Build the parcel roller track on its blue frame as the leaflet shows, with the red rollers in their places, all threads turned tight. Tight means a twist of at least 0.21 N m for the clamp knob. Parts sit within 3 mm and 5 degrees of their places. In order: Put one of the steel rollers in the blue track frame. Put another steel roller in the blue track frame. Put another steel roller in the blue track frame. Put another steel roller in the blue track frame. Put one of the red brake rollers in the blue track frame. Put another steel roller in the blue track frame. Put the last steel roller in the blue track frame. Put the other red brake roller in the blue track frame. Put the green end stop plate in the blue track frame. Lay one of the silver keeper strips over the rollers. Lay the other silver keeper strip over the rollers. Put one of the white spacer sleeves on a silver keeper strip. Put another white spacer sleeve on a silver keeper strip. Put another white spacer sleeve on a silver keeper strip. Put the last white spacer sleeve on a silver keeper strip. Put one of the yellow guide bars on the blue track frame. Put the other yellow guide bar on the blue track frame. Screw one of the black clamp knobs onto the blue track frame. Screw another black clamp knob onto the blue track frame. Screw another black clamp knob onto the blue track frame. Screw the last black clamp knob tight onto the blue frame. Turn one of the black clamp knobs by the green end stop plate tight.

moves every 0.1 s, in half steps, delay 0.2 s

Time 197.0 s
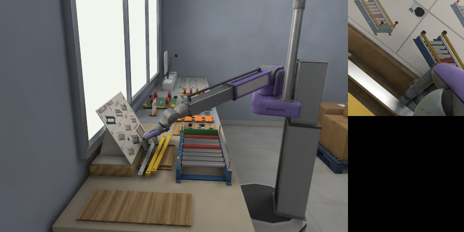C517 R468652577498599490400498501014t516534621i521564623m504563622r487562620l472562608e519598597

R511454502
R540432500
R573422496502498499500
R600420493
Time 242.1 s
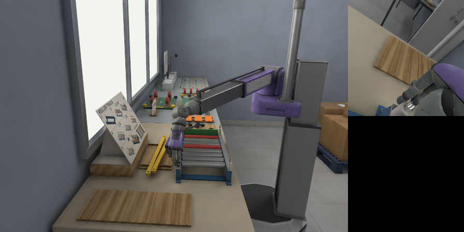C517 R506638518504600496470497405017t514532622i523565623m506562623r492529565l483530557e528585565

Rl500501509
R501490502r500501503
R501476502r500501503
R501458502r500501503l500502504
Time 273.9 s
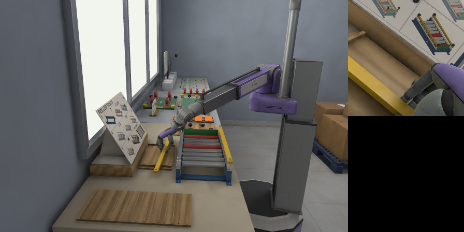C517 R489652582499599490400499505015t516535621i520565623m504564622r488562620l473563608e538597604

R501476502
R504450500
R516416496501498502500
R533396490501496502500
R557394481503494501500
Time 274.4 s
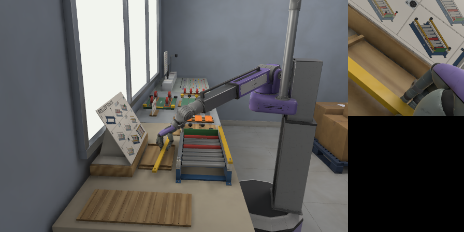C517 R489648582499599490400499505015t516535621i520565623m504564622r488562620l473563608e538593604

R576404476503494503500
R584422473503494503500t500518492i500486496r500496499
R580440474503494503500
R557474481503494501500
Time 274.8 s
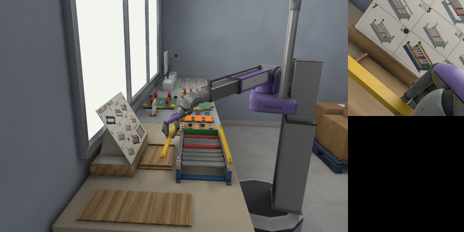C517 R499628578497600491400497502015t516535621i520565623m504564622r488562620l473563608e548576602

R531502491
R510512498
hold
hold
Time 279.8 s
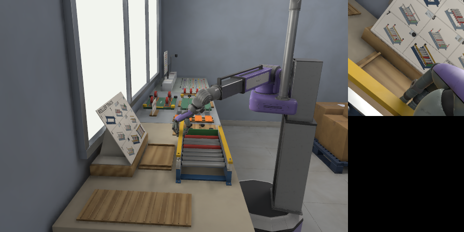C517 R511626574498600493400498500015t515534621i521564623m504563622r487562620l473563608e558574599

R501508502
R503504501
hold
hold
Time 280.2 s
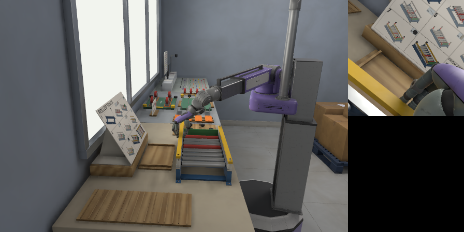C517 R511628574499600493400499500015t515534621i521564623m504563622r487562620l473563608e558575599

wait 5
R501500504498500501500
R501504504496500501500
R501506504496500501500
R501504502496500501500
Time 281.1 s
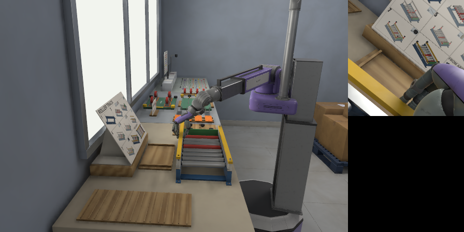C517 R511628574498600493400498500015t515534621i521564623m504563622r487562620l473563608e558576599

R501502502
hold
hold
hold
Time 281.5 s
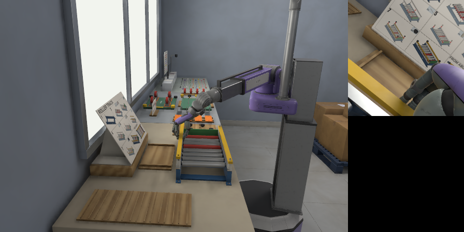C517 R511629574498599490400498501015t515534621i521564623m504563622r487562620l473563608e559577600

R501506502
R501514502t500514495i499491498m501497499
R501514502t500505499i500497500m500499500r500499500
R501510502t500499500i500501500m500501500r500501500
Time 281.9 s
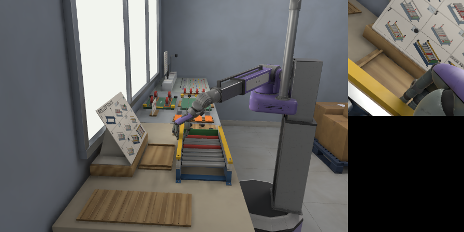C517 R511631574498599490400498500015t515534621i521564623m504563622r487562620l473563608e559578600

Rl500501500
Ri500501500m500501500r500501500l500502500
Rt500500499i500502500m500501500r500501500
Rt500498500i500503500m500503500r500503500l500504500
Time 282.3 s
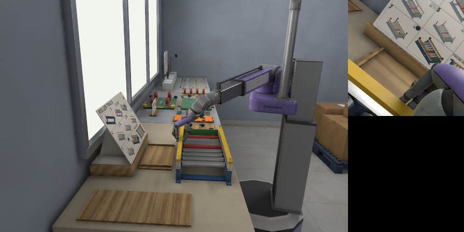C517 R511633574498599490400498500019t515532622i521566623m504565622r487563620l473563608e559580600

Rt500497500m500503500r500503500
Rm500502500r500503500
Rt500496500m500501500r500504500l500504500
R501482502m500501500l500504500
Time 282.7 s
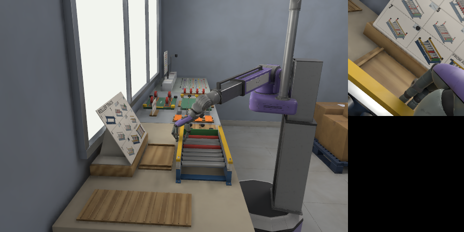C517 R511633574498599490400498500023t515530621i521568623m504567622r487566620l473567608e559580600

R501460502
R503448501
R503450501
R501466502
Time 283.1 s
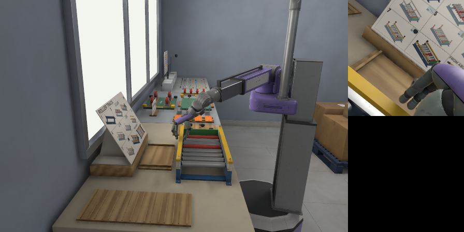C517 R511628574498599490400498501027t515527621i521569623m504569622r487569620l473571608e559577600

hold
R501496502t500500501
hold
hold
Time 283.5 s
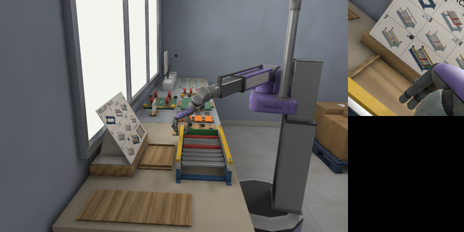C517 R511623574498599490400498500027t515526622i521569623m504569622r487569620l473571608e559571600

Rt500499500i500501500
Rt500493501i501509500m500505501r501498499
Rt500481502i501521499m501515502r501486493l501494499
Rt500474501i502529497m502527502r502472480l506475491
Rt500474499i502526496m502530500r503468470l508466476
Rt500480498m502522499r503477467l507472469
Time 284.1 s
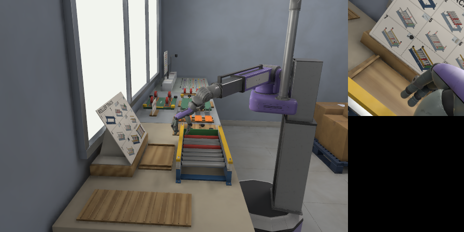C517 R511623574498599490400498500051t515515624i522583623m504578624r488561616l473567607e559571600

Rm501511498r501489478l504487474
Rr501498490l502495487
Rr500499496l502498495
Rl502498496 B499498500
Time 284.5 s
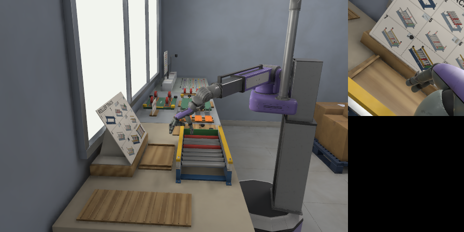C517 R511623574498599490400498500093t515491622i524603619m506604623r491532581l480534577e559571600

Rl502499498 B494490500
Rr500500499l501500498 B486478500
B478466500
B472458499
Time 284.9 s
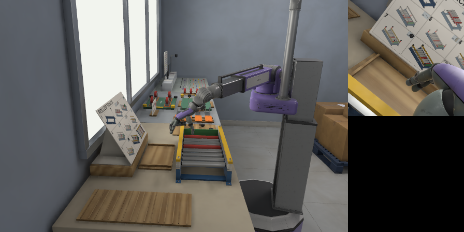C517 R513623576498600490400498500093t515490622i524604619m506605623r491531579l481532572e560571601

Rl501500499 B469452499
B469452500
B470454500
B475461499
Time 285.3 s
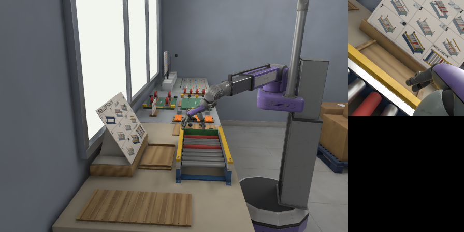C517 R531623590498599490400498501093t515490622i524604619m506605623r491531578l481532571e576571614

B481470500
B489483500
R497502499499500498500
hold
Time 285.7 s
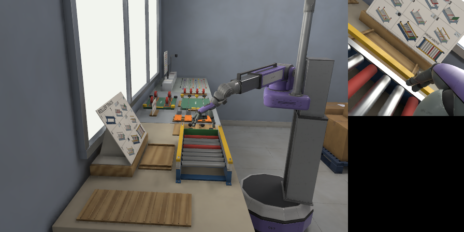C517 R545622602497599490400497501093t515490622i524604619m506605623r491531578l481532571e591572626

hold
hold
hold
hold
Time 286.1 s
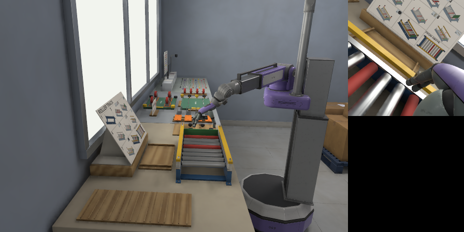C517 R545623602498599490400498501093t515490622i524604619m506605623r491531578l481532571e593572627

hold
R506500517501492502500t500503500i500497501m500497500
R512502538501482502500t500507500i500494502m500493500
R520504565503468501500t500510500i500491503m500490500
R527508584503458503500t500511500i500490503m500489500
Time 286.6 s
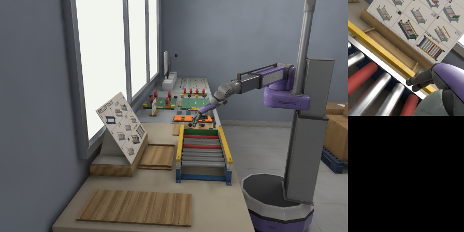C517 R545623603498599490400498499093t515491622i524603619m506604623r491531578l481532571e593572629

R531510601503450503500t500510500i500490502m500489500
R534510607505446502500t500511500i500490501m500489500
R532508608505446502500t500510500i500489501m500489500
R533510605505446502500t500508500i500489500m500489500
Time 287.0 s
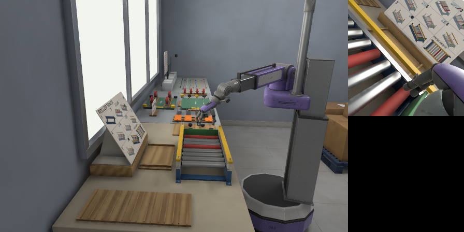C517 R550625618499600492404496472074t515503622i524592622m506592623r491531578l481532571e597573649

R533510605505446502500t500506500i500495500m500495500
R534512607504444500500t500505500i500498500m500495500
R532510608504444500500t500502500m500499500
R532510608504446500500t500501499i500495500m500495499r500500498l501500499
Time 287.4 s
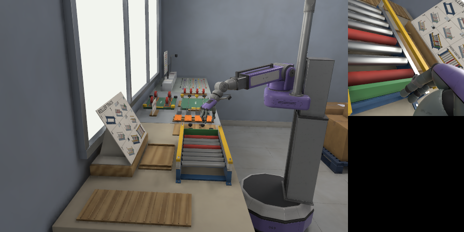C517 R557627640499600495421496438051t515513622i524579623m506579623r491531578l481532571e600575673

R532512608506446498500t500497500i500499500m500499500r500500499l501501500
R532520603506448498500t500501500i500498500
R526544580506458498500t500503500i500498500m500499500
R518566553504472499500t501512498i500494499m500495499r500499497l501500498
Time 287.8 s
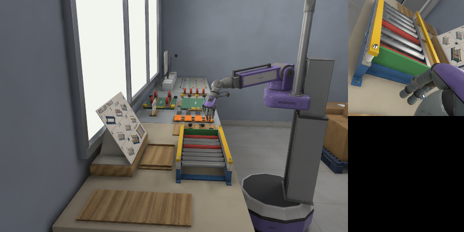C517 R563629661499600498450497413046t515516622i524577623m506575622r491532577l482532570e599576694

R508564527503486497500t500502500i500500499m500501500r500499500l501500500
R502544510i500502500r500500501
R501522502
Rl500500501
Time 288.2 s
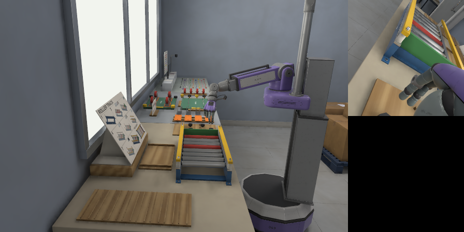C517 R567640673500600499470499405036t516522621i524573622m506573622r491531577l482532569e597584705

hold
hold
R503520501
R503540501501498502500t500502500i500498500m500499500
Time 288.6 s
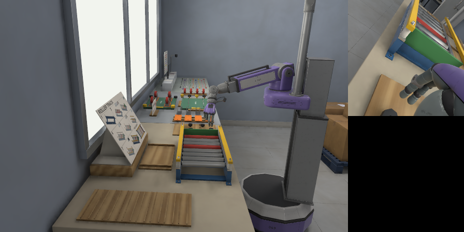C517 R567643673500600500470500405043t515519622i524577623m506577623r491531578l482532570e596587704

R503546501t500506500i500495500m500495500
R501538502t500509500i500491500m500492500
R501522502t500505500i500495500m500490500
Rt500504500i500494500m500495500
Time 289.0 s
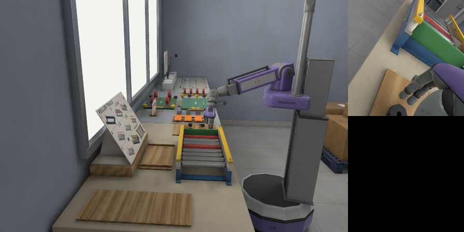C517 R567651673500600500471500404037t515522622i524573623m506574623r491531578l482532570e596592704

Rt500504500i500496500m500496500
Rt500502499i500498500m500499500r500500499
Rt501508497i499497499m500496498r500499497l501500498
Rt501514495i499494498m500493497r500499496l502499496
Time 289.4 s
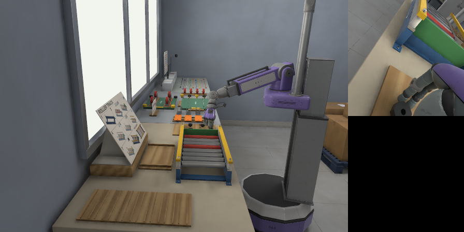C517 R567653673500600500471500404027t515526623i524567623m506567623r491531578l482532570e596594704

Rt501516495i499492498m500492497r500499496
R502488499500498500500t501516495i499491498m500492497r500499496l502500496
R502472493500492500500r500499496l502500496
R506458476498476501500m499491497r500499496l501499496
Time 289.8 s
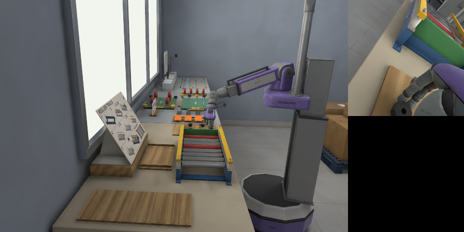C517 R567653673500600500471500404024t515528621i524567623m506567622r492530575l483531567e596594704

R508452452498454501500t502516495r500499496l501499496
R509450433500436500500r500499496l500499496
R508450424499428498500t502517494r500499496
R510448424499426498500r500499496l500500498
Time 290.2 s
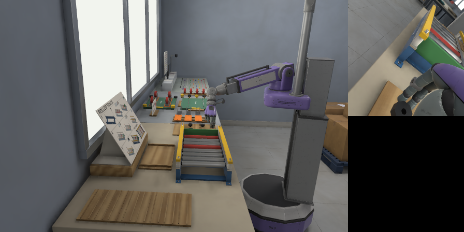C517 R568644666499600500492500400024t515527621i524567623m505566622r492529571l484530561e592589701

R510446424497424499500r500500496l501501498
R509448422497424499500
R509448422499426498500
R509448422499426498500t501516495i499491498r500500497
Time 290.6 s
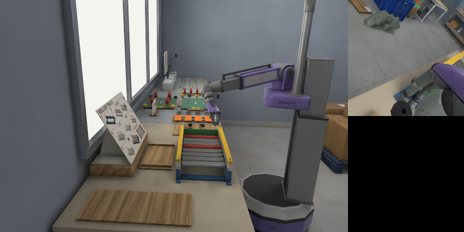C517 R570634651499600500543500410024t516528621i524567623m505566622r492528567l484531558e580581684

R509448422499426498500
R511452426499430498500
R509454433500436500500
R506472449498450501500
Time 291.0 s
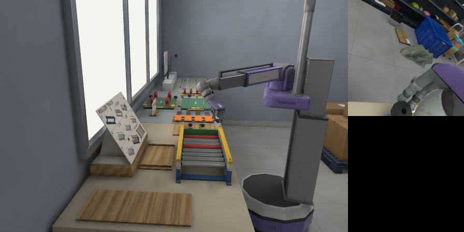C517 R571624635500600500582500443024t515528621i524567623m505566622r492529565l484531557e570573662

R504500471499470498500
R503516490499488498500
hold
R503502501
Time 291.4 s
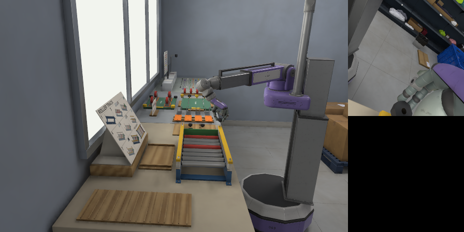C517 R572621626500600499595500470024t515528621i524567623m505566622r492529565l484531557e567568644

hold
hold
R501514502
R501526502
R501526502
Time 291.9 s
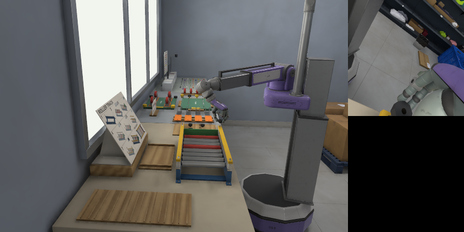C517 R573622625500600499596499470024t515528621i524567623m505566622r492529565l484531557e567570644

R501518502
hold
hold
R501502502500546500500
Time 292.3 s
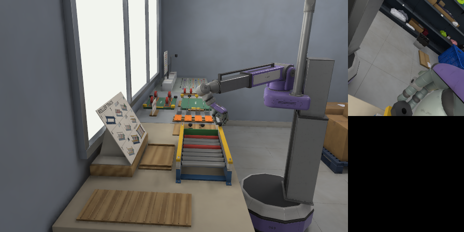C517 R573627625500600499596499470023t515528621i524567623m505566622r492529565l484531557e566574644

R501502504500590500500
R501502504498614501500
R503500503498618501500
R503500503498620501500
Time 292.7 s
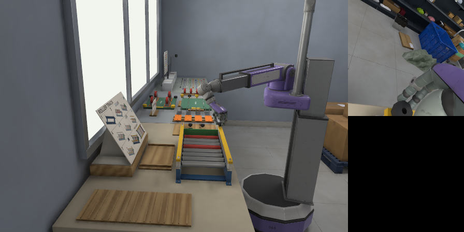C517 R573627626500600499577499437023t514528621i524567623m505566622r492529565l484531557e569574651

R503500503500620500500
R503500501501618502500
R505500502499618503500
R505500502499616503500
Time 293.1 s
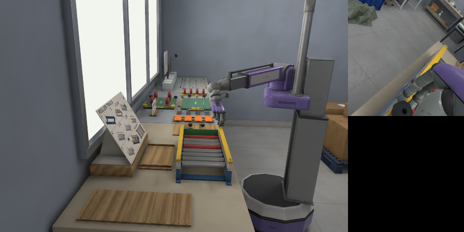C517 R573627626500600500506500400023t513528621i524567623m505566622r492529565l484531557e587574664

R504500500499614503500
R504500500501612502500t505515496i498490498m501491497
R504500500501608502500
R504498500500590504500
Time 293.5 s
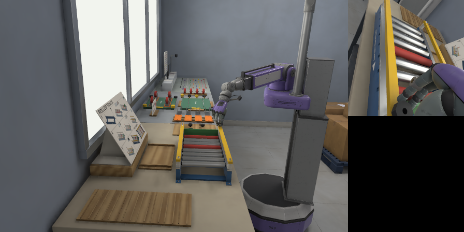C517 R573627626500600500432500426023t513528621i524567623m505566622r492529565l484531557e608573663

R502498499500568504500
R502498499501540502500
R503498501500518500500t506515495
hold
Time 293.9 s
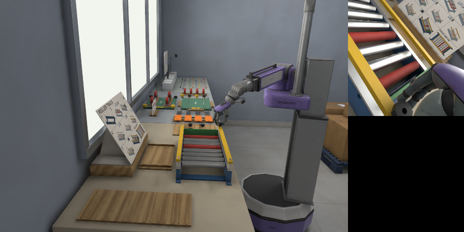C517 R573627626499600500403499474023t513529621i524567623m506567623r492529565l484531557e618574654

hold
R504498499502496499500t505514496m500491497
R504498499502492499500t502506498i499496499m500496498r500500499
R504498499500494500500t499500500i500501500m500501500r500500501l499500500
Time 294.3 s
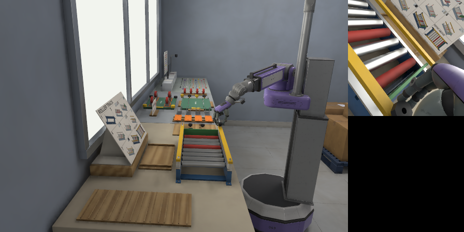C517 R573627626499600500402499478023t514529621i524567623m506567623r492529565l484531557e619574652

Rt500499500r499500500l499500500
Rt500499500r500500499l501500500
R499498496t501499500i500501500m500501500r500500499l501500500
R482498481499504498500t500498500i500502500m500502500
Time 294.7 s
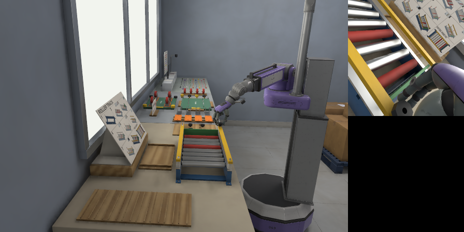C517 R573627625499600501403499475027t514527622i525569623m506569623r492528566l483531557e619573652

R464498466499506498500t501494500i500506500m500506500r500500502l500500502
R453498466499506498500t502492500i500508500m500509500r500500505l499500505
R449500478t503498499i499507500r499502509l499501510
R450500504t501502499l499500506
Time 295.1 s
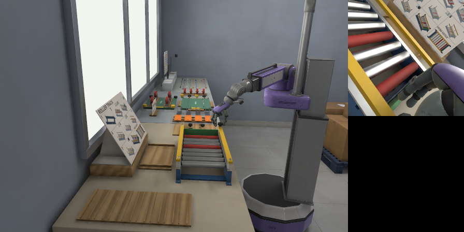C517 R569627621500600501403500477044t514514623i525573623m506573623r492528566l483531557e615573648

R457498529t498503499r499501504l500501505
R480498548t496504499r500501503
R506500555t491502499r500501503l500501506
R531500542t490497500r500501503l500501502
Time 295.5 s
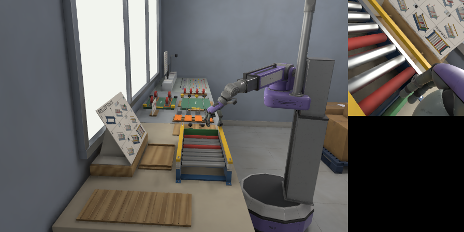C517 R560627622501600501402501478045t523518621i524578623m506578623r491530575l482531565e606573646

R546500519t492491501l500501502
R547500493t496490502l500501502
R538500475t500490502
R518500461t503492502
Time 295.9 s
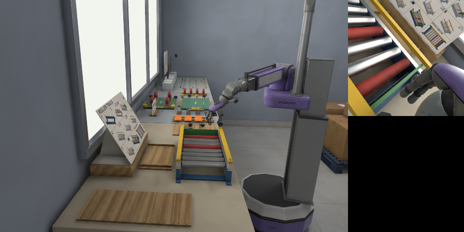C517 R565627628500600500402500478041t510522620i524578623m506578623r491531578l482532568e610573653

R499500458t506496501l500500501
R477500466t509500501
R460500479498500501500t509504500
R453500505t505507499
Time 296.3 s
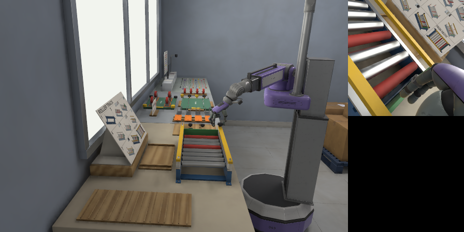C517 R568627621500600501402501478055t510509623i524578623m506578623r491531578l482533570e614573648

R457498529t501508499
R480498548t497508499
R505500554t493505499
R531502542t491499500
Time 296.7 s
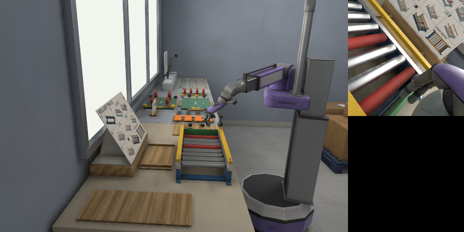C517 R560627622500600500402500478046t525517622i524578623m506578623r491531578l482533570e607574647

R546502521t490493501
R547502493t493488502
R539500473t498486502
R519500461t503487502
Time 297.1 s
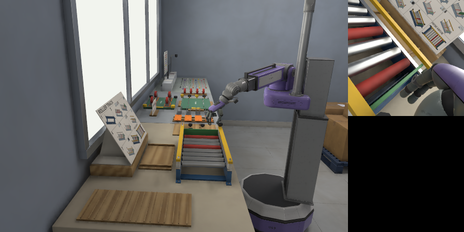C517 R565627628500600500402500478037t512527620i524578623m506578623r491531578l482533570e610574653

R501500457t508492501
R477500466t511498501
R460500479t510503500
R453498505t506507499
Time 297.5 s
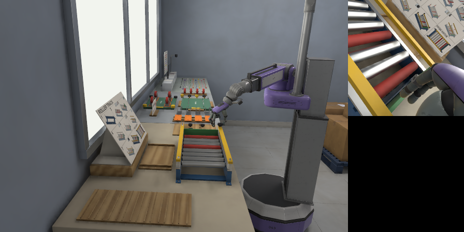C517 R568627621500600500402500478055t510508622i524578623m506578623r491531578l482533570e614574648

R457498529t501508499
R479498546t497508499
R505500554t494505499
R531500542t492499500
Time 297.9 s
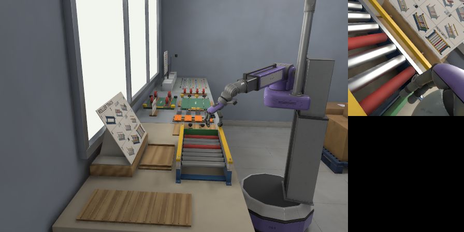C517 R560627622500600500402500478047t525517622i524578623m506578623r491531578l482533570e607574647

R546502521t490493501
R549502494t492488502
R540502475t497485502
R519500461t503486502
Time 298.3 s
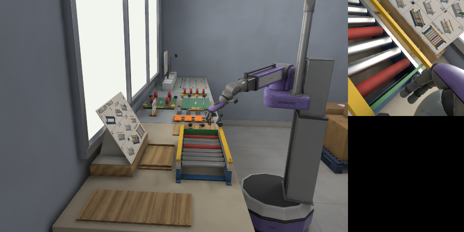C517 R565627628500600500402500478035t513529619i524578623m506578623r491531578l482533570e610574653

R498500456t508492501
R476500464t511498501
R460500479t512504500
R453500505t507508498
